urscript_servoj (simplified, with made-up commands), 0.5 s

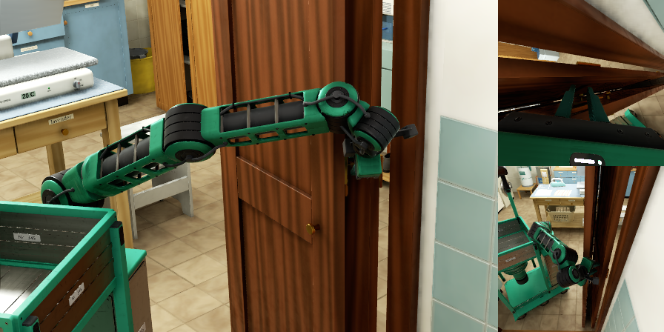R joints 117 57 56 40 38 107 -41, 296 -749 1076, 77 25 -59, -56 -18 -81, 29. Camera -1425 -969 1795, 89 24 -38, 24 -97 -4
servoj([2.0374, 0.9919, 0.9747, 0.6967, 0.6633, 1.8746, -0.7158])
rq_move(197)

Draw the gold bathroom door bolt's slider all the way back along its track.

rq_move(255)
